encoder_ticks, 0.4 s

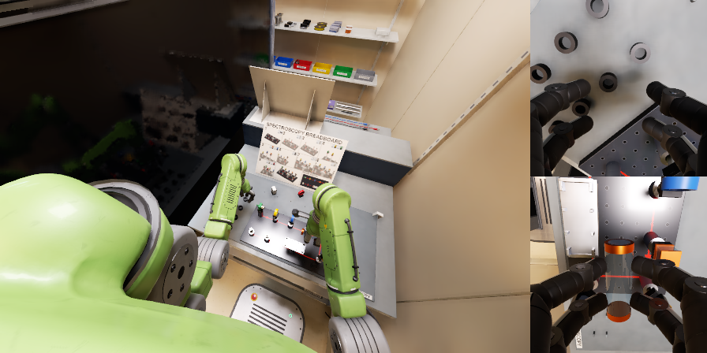R joints -28 -27 63 82 106 163 130, 383 -42 160, 1 -1 -100, 100 7 1, 18, tips 18 -16 147, 18 18 147, -18 17 146, -18 -17 146. L joints 15 -23 63 63 134 129 -106, 446 295 86, 0 0 -100, 71 -71 0, 47, tips 18 31 147, 18 -32 147, -18 -31 147, -18 31 146. Torso joints 838. Base. Camera 102 30 817, 56 23 -79, 39 -92 0
1734,1739,2767,2982,3253,3903,3527,18,18,-16,147,18,18,147,-18,17,146,-18,-17,146,2218,1788,2767,2762,3569,3515,837,47,18,31,147,18,-32,147,-18,-31,147,-18,31,146,838,0,0,2048

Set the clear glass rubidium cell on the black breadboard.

1619,1756,2665,3068,3256,3911,3662,3,18,-2,141,18,-3,138,-18,-3,138,-18,1,139,2217,1777,2795,2736,3578,3501,847,47,18,32,147,18,-32,147,-18,-32,147,-18,31,146,837,0,0,2048
